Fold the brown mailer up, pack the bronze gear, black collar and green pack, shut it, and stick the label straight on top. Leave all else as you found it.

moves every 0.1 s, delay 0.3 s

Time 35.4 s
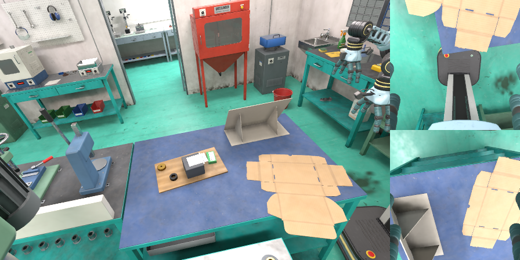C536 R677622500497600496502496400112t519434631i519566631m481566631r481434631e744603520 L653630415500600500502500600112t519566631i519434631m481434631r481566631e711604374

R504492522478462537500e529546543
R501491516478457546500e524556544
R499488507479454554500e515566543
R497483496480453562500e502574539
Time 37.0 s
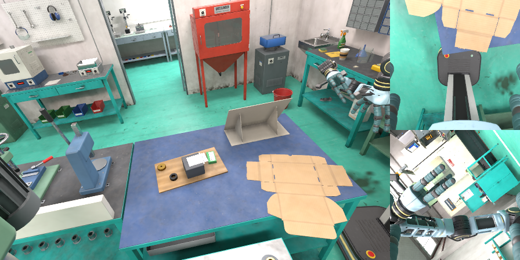C536 R660633469493519402563577510112t519434631i519566631m481566631r481434631e723667545 L653630415500600500502500600112t519566631i519434631m481434631r481566631e711604374

R535592468514482481500e484511486
R537577476512484484500e486509487
R535561483510487487500e490508490
R530546488508489490500e491506491
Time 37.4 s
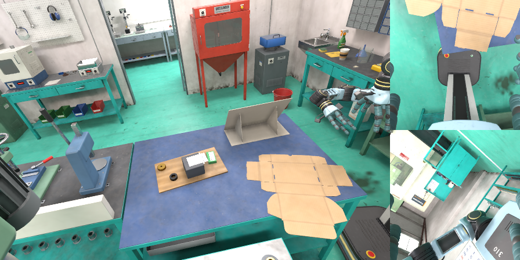C536 R665673450525532409573555539112t519434631i519566631m481566631r481434631e715672539 L654630415500600500502500600112t519566631i519434631m481434631r481566631e711604374

R522531493506492494500
R514518496
R507508498502498499500
hold
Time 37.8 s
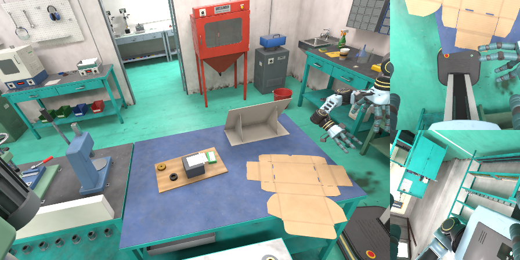C536 R676696443546535418573537557112t519434631i519566631m481566631r481434631e711675536 L653630415500600500502500600112t519566631i519434631m481434631r481566631e711604374

hold
hold
hold
hold
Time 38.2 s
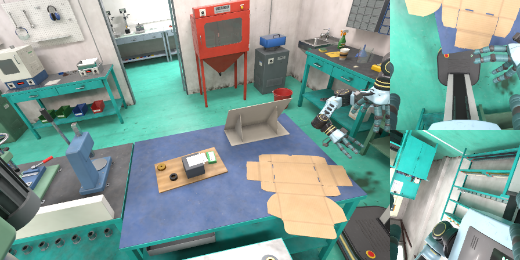C536 R679701442550536421572533561112t519434631i519566631m481566631r481434631e710676535 L653630415500600500502500600112t519566631i519434631m481434631r481566631e711604374

R502499498
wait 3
R489500498500493511500t500503500i500497500m500497500r500503500 L505517500501492503500t500497500i500504500m500504500r500496500e505495482
R476501497500485522500t500512500i500488500m500488500r500512500 L509536501501483507500t500488500i500512500m500512500r500488500e509492465
R466502496500479531500t500512500 L513550501501477509500t500488500i500512500m500512500r500488500e509493455
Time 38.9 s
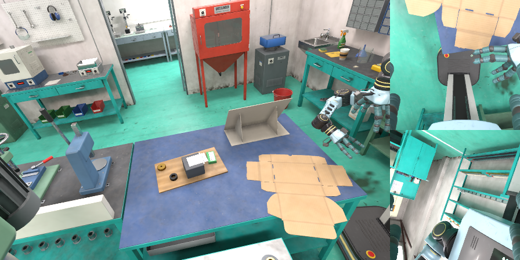C536 R680700442550536421572533561112t519434631i519566631m481566631r481434631e710676535 L653630415500600500502500600112t519566631i519434631m481434631r481566631e711604374

R463503495500478535500t500511500i500489500m500489500r500511500 L515553501502475511500t500489500i500511500m500511500r500489500e505499458
R464503495500478536500t500511500i500489500m500490500r500510500 L515553503502475511500t500489500i500511500m500511500r500489500e499504464
R464504497500478536500t500511500i500489500m500489500r500511500 L515553505502475511500t500489500i500511500m500511500r500489500e496507471
R465504497500477536500t500502500i500497500m500496500r500504500 L515553505502475510500t500489500i500511500m500511500r500489500e496505481
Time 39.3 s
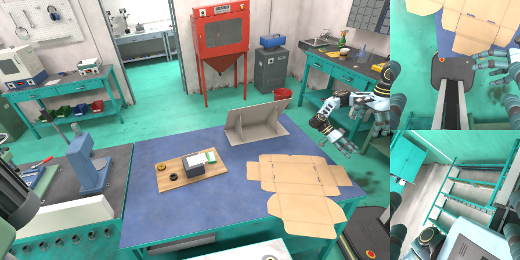C536 R673701442552546428556545570097t519444631i519557632m481557632r481443632e704675530 L655640416494600500487499599097t519556631i519443631m481443631r481557631e713602365

R465506497501477535500t500509500i500484500m500484500r500516500 L515554504503475510500t500489500i500511500m500511500r500489500e496505488
R466508496502475534500t500502500i500496500m500496500r500504500 L514554504504475510500t500489500i500511500m500511500r500489500e497503495
R466510497503472531500t500509500i500488500m500488500r500512500 L514554504505475509500t500489500i500511500m500511500r500489500e494505497
R466511496505469527500t500499499i500503499m500503499r500497499 L514554503508476508500t500489500i500512500m500512500r500488500e495504500
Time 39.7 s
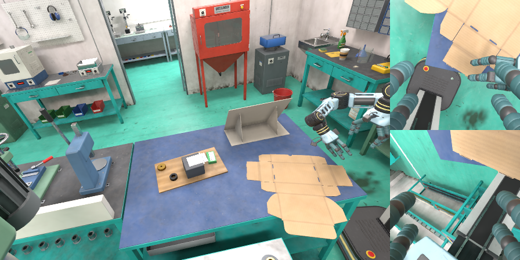C536 R661703442546567441514559579076t519455631i519547632m481547632r481453632e696671521 L659658417482598498459494591072t519544631i519455631m481455631r481545631e713603355

R466512497507467524500 L514554503511477508500t500495500i500511500m500511500r500489500e496503500
R467514496508466523500 L514554502513478508500t500495500i500505500m500505500r500495500e494504500
R468516496509465523500t500498500 L514554503515478508500t500497499i500503499m500503499r500497499e494502506
R469517496509465523500 L514554503515478508500t500492498i500508498m500508498r500492498e491503511
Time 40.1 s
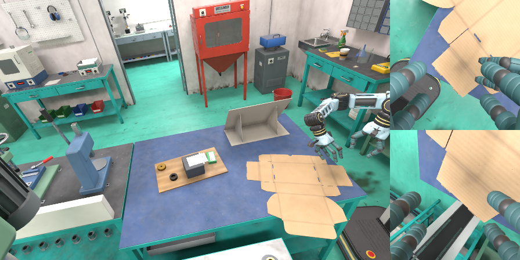C536 R649707441535583457469554578061t519461631i519538632m481538632r481462632e690668512 L663676418472596497436484575047t519530631i519467632m481467632r481533632e712604353

R469518497510465522500 L514554504515478508500t500499500i500502500m500502500r500498500e490503520
R469518497510465522500 L514554504515478508500e491503531
R470518497509466522500 L514553504515479508500e492504540
R475515498508470519500 L512545503513482507500e492506539
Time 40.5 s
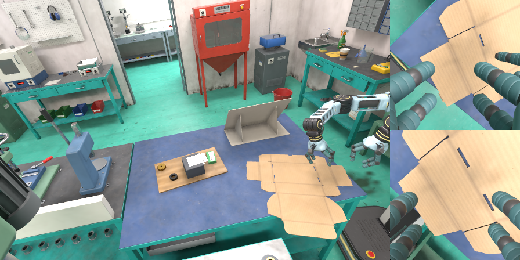C536 R637712441526594478429534562070t519457631i519543631m481543631r481457631e685664498 L667695419463593504422467553034t519525631i519474631m481474631r481526631e710605355

R480511499506477516500 L510535502510486505500i500499500e490509531
R488506499504485510500 L507521502506491503500
hold
hold
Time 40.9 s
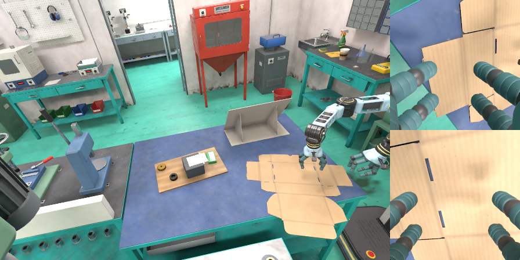C536 R627719441509600496406510531070t519457631i519543631m481543631r481457631e684663489 L671712421454588509416453526034t519525631i519475631m481475631r481525631e708606367

hold
hold
hold
hold
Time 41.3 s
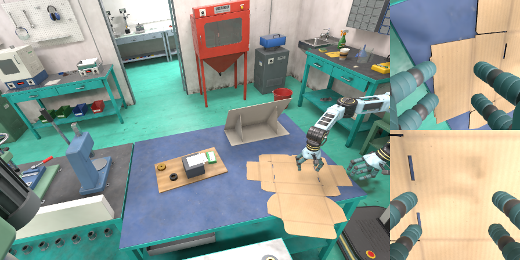C536 R623720441501600500402501519070t519457631i519543631m481543631r481457631e684663488 L672718421451587510415450517035t519525631i519474631m481475631r481525631e706608372

R501500501
R502500501 L501499499
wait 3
R500517502500500501500 L498516502
R498533504 L496531504500499500500
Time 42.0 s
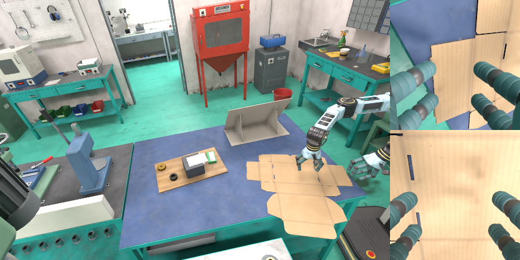C536 R623720441501600500402501519070t519457631i519543631m481543631r481457631e684663488 L672718421451587510415450517035t519525631i519474631m481475631r481525631e706608372

R498537504 L497537504e476527520
R499529502 L498530503e482522516
R501517501 L499517501
R502510499 L498507501
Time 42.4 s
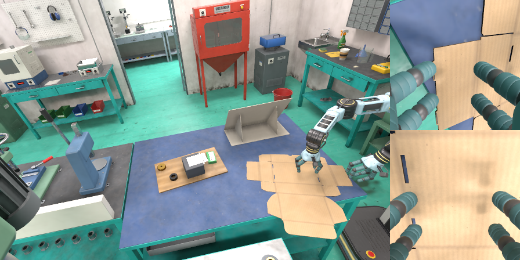C536 R623727442500600500402500519070t519457631i519543631m481543631r481457631e684665488 L671724422451587509415450516035t519525631i519474631m481475631r481525631e703611374

R502509500 L495502501
L491501501m500498500
Rr500498501 L488501502m500497500
Rt500498501i500499501m500498501 L487501501
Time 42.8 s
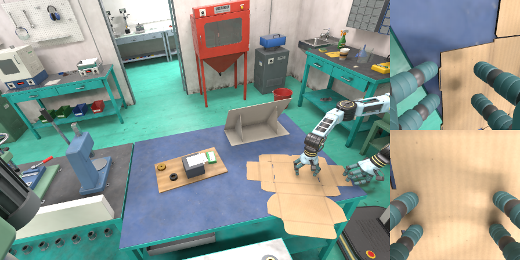C536 R623731442500600500402500519069t519458631i519544631m481544631r481459631e684668487 L671729422451587509415450516033t519525631i519476631m481476631r481525631e699616378

Ri500498501 L489501501i500498501
Rm500498501r500497501 L491501501i500498501e495505495
L492500501e493507492
Rt500497501 L493499501e493506489
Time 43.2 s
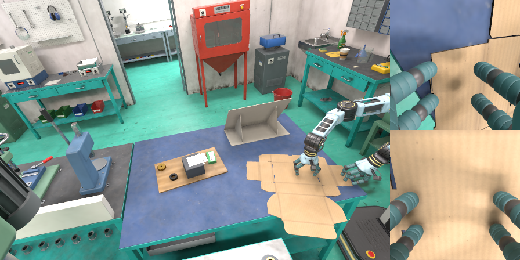C536 R623731442500600500402500519069t519458631i519544631m481544631r481459631e684668487 L668729423451587509415451516034t519525631i519475631m481475631r481525631e698616378

Rm500497500 L494496501i500502501
Rt500496500r500496500 L494493501i500504501
Ri500498500m500497500r500496500 L494488501i500506500m500503501
Ri500498500 L494483501i500509499m500506500
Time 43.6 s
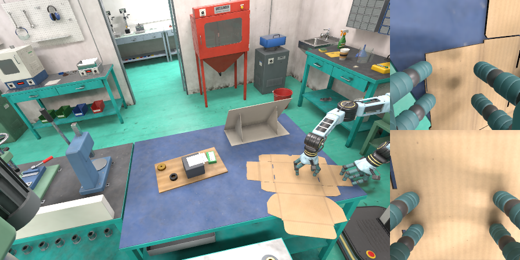C536 R623731442500600500402500519069t519458631i519544631m481544631r481459631e684668487 L667728423452587509414451516039t519525631i519470631m481472631r481525631e697617376

L493481501i500511498m500508500
Rr500496501 L490480501i500513498m500509499
L487481502i500514497m500510498
L484482502i500515497m500511498
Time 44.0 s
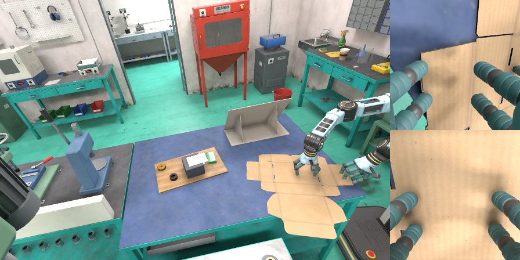C536 R622731442500600500402500519069t519457631i519543631m481543631r481458631e684668487 L666724423452587509414451516042t519525631i519467633m481468632r481525631e698616373

Rm500497501 L481484503i500516497m500512498
L478487503i500517497m500512498e503497498
L477490503i500517497m500512498
Rr500493500 L477494503i500515497
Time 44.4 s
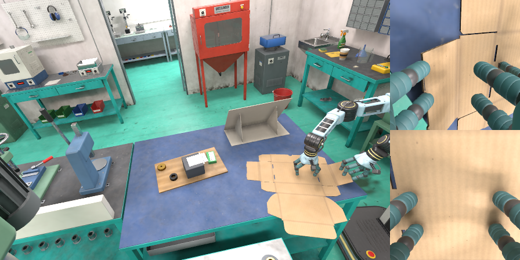C536 R623731442500600500402500519071t519457631i519544631m481543631r481459631e684668486 L664718423452587509414452516040t519525631i519469632m481470632r481525631e700613370

Rt500502500i500495500m500495500r500501500 L481498503m500506499
Rt500506500i500490500m500490500r500507500 L490500505m500500501
Rt500508500i500490500r500510500 L512499519i500493502m500494501
Ri500491500r500510500 L533500532i500490503m500492502
